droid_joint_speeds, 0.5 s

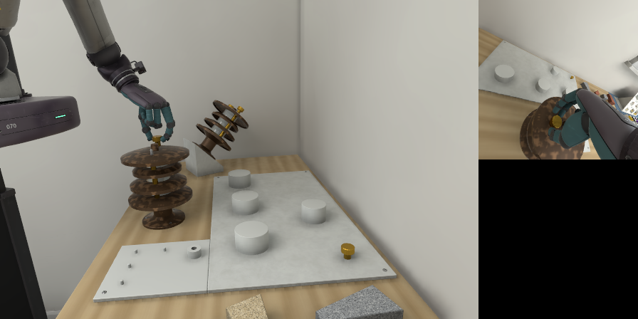R joints 9 51 69 138 73 -72 -45, 330 209 1034, 0 0 -100, 100 -4 0, 29, tips 15 25 124, 23 69 125, 6 69 125, -10 41 65, -21 40 59. Torso joints 834. Base. Camera 771 -494 1197, -29 91 -28, 95 29 -5

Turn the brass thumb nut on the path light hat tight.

[0.63, -0.29, -0.29, -0.10, -0.65, 1.91, -1.66, 0.71, 0.000, 0.000, 0.000, 0.000, 0.000, 0.000, 0.000, 0.000, 0.000, 0.000, 0.000, 0.002, 0.001, -0.001, 0.002, 0.000, 0.000, 0.000, 0.000]
